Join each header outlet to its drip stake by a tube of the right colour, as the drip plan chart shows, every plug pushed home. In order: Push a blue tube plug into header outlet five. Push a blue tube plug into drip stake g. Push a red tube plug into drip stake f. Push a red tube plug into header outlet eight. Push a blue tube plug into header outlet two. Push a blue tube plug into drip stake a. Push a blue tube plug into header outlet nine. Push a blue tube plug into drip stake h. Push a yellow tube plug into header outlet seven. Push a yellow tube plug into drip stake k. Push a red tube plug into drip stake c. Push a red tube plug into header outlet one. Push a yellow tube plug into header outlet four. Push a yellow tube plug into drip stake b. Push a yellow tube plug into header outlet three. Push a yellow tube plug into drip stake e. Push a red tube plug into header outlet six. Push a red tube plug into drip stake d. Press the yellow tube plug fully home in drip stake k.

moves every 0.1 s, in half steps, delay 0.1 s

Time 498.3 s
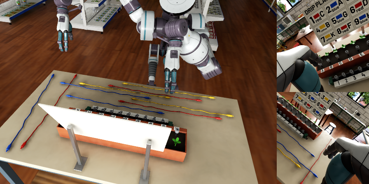C542 R395650533499600500498500400119t521487652i530630654m506630655e447564653 L540648444500600500504500600119t521514652i530370654m506370654e619671506

hold
Li499500500m500502500
Li497500500m500524498
Li494500500m500554482
Li493500499m502567454
Lm503549448
Lm502522462
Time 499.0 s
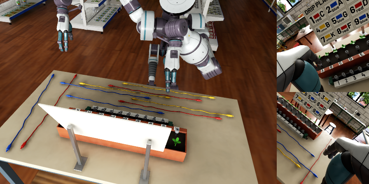C542 R395650533499600500497500400119t521487652i530630654m506630655e447564653 L540648444500600500504500600090t521514652i523373654m507435623e619671506

hold
Lm500502492
Lm500500495
Ri499500500m500498500
Ri497500500m500476498
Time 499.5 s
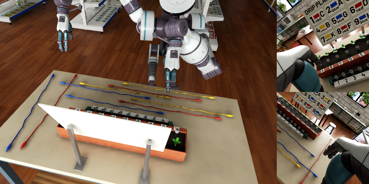C542 R395650533499600500497500400119t521487652i530630654m506630655e447564653 L540648444500600500504500600083t521514652i522374654m508446594e619671506

Ri494500500m501446482
Ri493500499m502433454
Rm502451448
Rm502478462
hold
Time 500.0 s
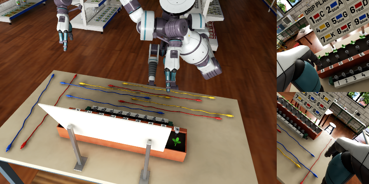C542 R395650533499600500497500400085t521486652i522626654m508557606e447564653 L540648444500600500504500600083t521514652i522374654m508446594e619671506

Rm501498492
Rm500500494
R500498500 L500496500
R500490500e501490501 L500490500e496494502
R500480503e501480501 L500480503e493486504
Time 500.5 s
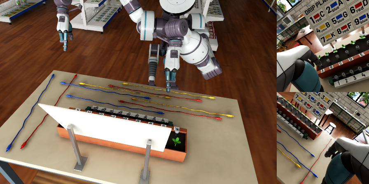C542 R395650533499600500497500400083t521486652i522625654m508554593e447564653 L540647444500600500504500600083t521514652i522374654m508446594e619670506

R500472503e501472501 L500472503e493476507
R501466501e499466501 L500464503e492470509
R500460500e500460500 L499458501e489464509
R500452500e503456500 L499452501e488460510
R500450500e504456501 L500450500e489458509
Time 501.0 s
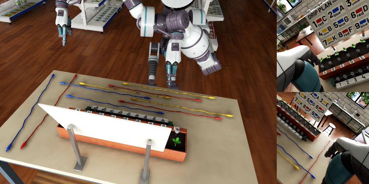C542 R395640533499600500497500400083t521486652i522625654m508554593e447556653 L540638444500600500504500600083t521514652i522374654m508446594e616663508

R500450500e504456501 L501450499e490458507
R500456500e501460501 L500458500e493462507
R500460500e500460503 L500460500e493464507
R500460500e500460503 L500460500499500499500e493464507
R499462499497500500500e499460501 L500460500e496462507
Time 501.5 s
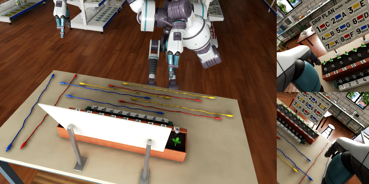C542 R395628533499600500497500400083t521486652i522625654m508554593e448545654 L541625444500600500504500600083t521514652i522374654m508446594e614652510

R500460500e500460500 L500458500e496460507
R500456500500500500500e501460501 L500454500e494458506
R500456500e501460501 L500456500e494460506
R500460500e500460500 L500460500e496462507
R500460500e499460501 L500460500499500501500e496462507
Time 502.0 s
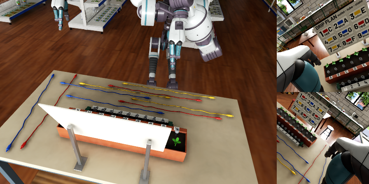C542 R395616533499600500497500400083t521486652i522625654m508554593e448534654 L541614444500600499504501600083t521514652i522374654m508446594e612641512

R500456500e501458501 L500456500e496458507
R501458501e501458501 L500456500e496458507
R501458501e501458501 L499458501e495458509
R500460500e499458501 L499460501e495460509
R499456499e501456501 L499456501e495456509
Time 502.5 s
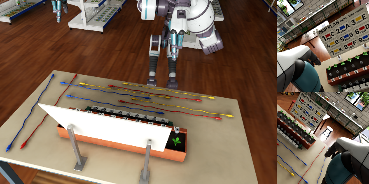C542 R395605534499600500497500400083t521486652i522625654m508554593e448523654 L540602444499600499504501600083t521514652i522374654m508446594e611630514

R499458501e501456501 L501456501499500499500e496456510
R500456503497500500500e503454503 L501454501e496454510
R501460501e501454501 L501460501e497456511
R500460500e500454500 L500458500e496456513
R500460500e499454499 L500460500e496456513
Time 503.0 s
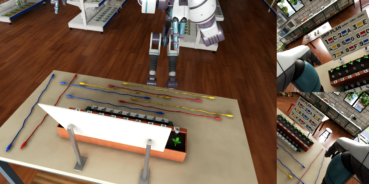C542 R395594534499600498498498400083t521486652i522625654m508554593e448511654 L541591445500600498504502600083t521514652i522374654m508446594e609618517

R500456500e500452500 L499454501e496452516
R500456500e500450500 L500456500e496452518
R501458501e499450499 L501456501e495452520
R501460501e499450499 L501460501e496454521
R500460500e500452497 L500462500e494454524
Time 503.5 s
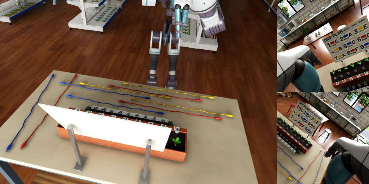C542 R395582534500600499497499400083t521486652i522625654m508554593e448498654 L541579445500600498504502600083t521514652i522374654m508446594e608605521

R499466499e497454494 L499470499e494456527
R500474497501500501500e496456493 L499478499e495460531
R498484496e496466490 L498490496500500500500e494470527
R500494494503500500500e500480489 L500500494501500501500e492488517
R500506494e502494486 L501514493503500500500e493506507
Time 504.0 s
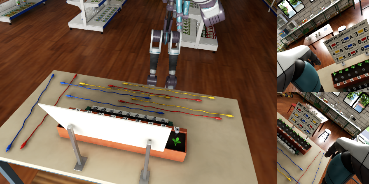C542 R395575534499600500498500400083t521486652i522625654m508554593e447486653 L540572445500600499504501600083t521514652i522374654m508446594e606594528

hold
L500494500
hold
L500492506
L500494503
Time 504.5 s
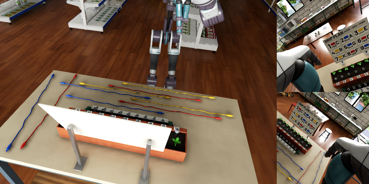C542 R395576533500600501498501400083t521486652i522625654m508554593e447486650 L541575444500600500504500600083t521514652i522374654m508446594e605595529

B501496497
B502490492
B503483487
B505476482
B506471478
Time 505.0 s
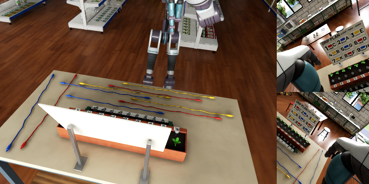C542 R388575536499600501495500400083t521486652i522625654m508554593e444486653 L531574443499600500507500600083t521514652i522374654m508446594e599595528

B506468475
B506466473
B506466473
B506468475
B506471478
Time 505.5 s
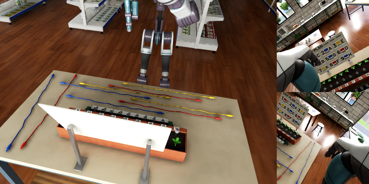C542 R358576553500600500485500401083t521486652i522625654m508554593e427486662 L492574446500600500516500599083t521514652i522374654m508446594e570595523

B505475481
B504481485
B503488490
hold
hold
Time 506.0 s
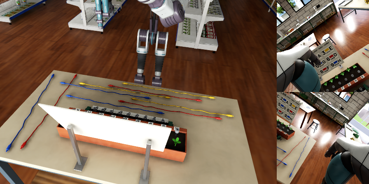C542 R341576563500600500480500402083t521486652i522625654m508554593e415486670 L469574450501600500522500598083t521514652i522374654m508446594e549595522

hold
hold
hold
hold
hold
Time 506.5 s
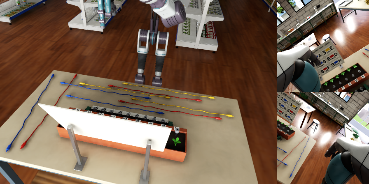C542 R344576563499600500480500402083t521486652i522625654m508554593e416486669 L471574449500600500521500598083t521514652i522374654m508446594e550595522

hold
hold
hold
hold
R497502500
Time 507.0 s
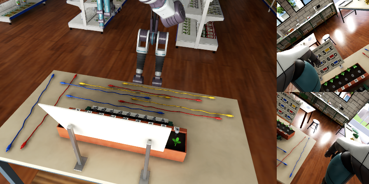C542 R343576563499600500480500402083t521486652i522625654m508554593e416486670 L471574449500600500522500598083t521514652i522374654m508446594e549595522

R496504499499500499500
R497506497496500499500
R498506496494498500500
R500508494493498499500
R497510492490498499500
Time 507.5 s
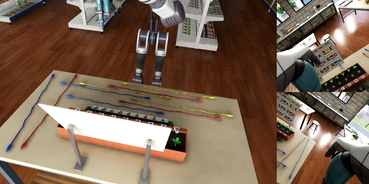C542 R343577562500600497481498402083t521486652i522625654m508554593e414487671 L470574449500600500522500598083t521514652i522374654m508446594e549595522

R494512489489500497500e479518516
R494514489487500496500e478522518
R495516485484498496500e472528523
R497518483483498498500e467534526
R495518482483500498500e467538529
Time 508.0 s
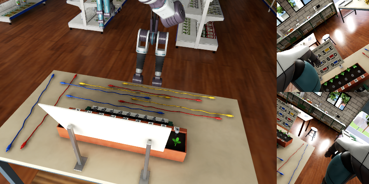C542 R342581558503599486482487403083t521486652i522625654m508554593e408493675 L470574449500600500522500598083t521514652i522374654m508446594e549595522

R497520480482500496500e462544528
R498522476479500496500e460550528
R496520472477500498500e457552531
R498524470479500496500e455558527
R499524469477502495500e455564527
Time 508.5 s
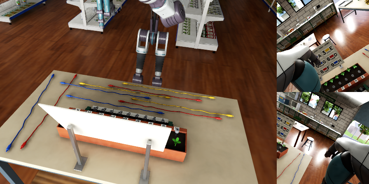C542 R341586551506595468481470407083t521486652i522625654m508554593e398504683 L470574449500600499522501598083t521514652i522374654m508446594e549594522

R502526466477504495500e455570524
R505522463477504495500e455572524
R509524459477504495500e454578520
R510524457477504495500e454582514
R513526454479504493500e456586508
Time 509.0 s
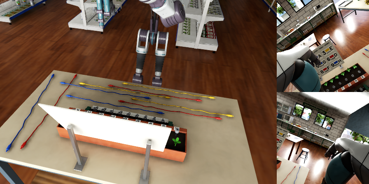C542 R343592540509586450476453415083t521486652i522625654m508554593e386522688 L470574449500600499522501598083t521514652i522374654m508446594e549594522

R516524452480506492500
R521526449483506492500
R526522447483506492500
R533522445483504492500
R538522442486504492500
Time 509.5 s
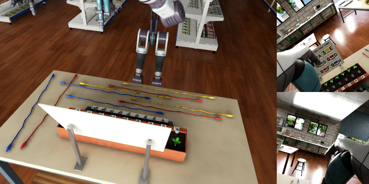C542 R348598526513576436468442425083t521486652i522625654m508554593e375545688 L470574449500600499522501598083t521514652i522374654m508446594e549594521

R541520440487504490500
R544522440491504492500e474594467
R547530439496506493500e478592462
R548542438500506497500e479596452 L500500500
R545560441506506500500e483594448
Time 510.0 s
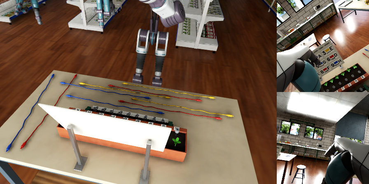C542 R360604510515570430461439431083t521486652i522625654m508554593e368569681 L470574449500600499522501598083t521514652i522374654m508446594e549594521

R541556448510506504500
R551578455520506505500
R556574456523502508500e497578439
R563570460523498508500e500564439
R573572467524494509500e504564438
